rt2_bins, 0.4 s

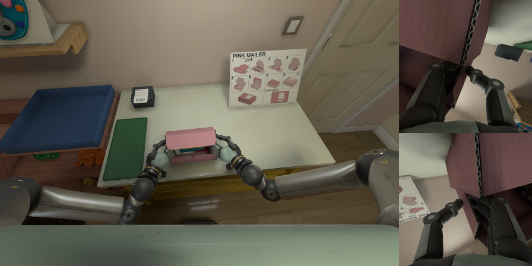R 523 -72 99, 83 51 -22, -50 86 8, 8, tips 0 -13 144, 23 12 146, 0 13 146, -23 14 146. L 502 143 102, 95 -22 -21, 19 97 -16, 0, tips 0 8 144, 23 -6 147, 0 -7 146, -23 -8 147. Base. Head 0 55. Camera 126 0 710, 57 0 -82, 0 -100 0

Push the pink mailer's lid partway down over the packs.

0 85 117 135 135 130 173 216 128 124 129 128 131 129 128 130 128 128 131 128 128 128 128 128 128 128 255 128 128 128 128 128 128 128 128 128 128 128 128 128 128 128 128 128
